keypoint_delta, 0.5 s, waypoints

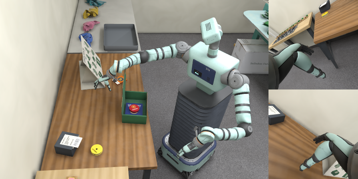R -162 1060 1245, -1 100 -8, -99 0 15, 81, tips 13 -11 103, 18 89 104, 3 90 105. L 351 1237 881, -11 98 18, 85 0 53, 75, tips 13 4 105, 18 -83 105, 3 -83 105. Base. Camera 1292, 3 65 76, 100 -4 0

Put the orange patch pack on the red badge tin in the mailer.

R500500500t500501500i500500500m500500500 L500500500496500497504501502t500500500i500500500m500500500 B494520332
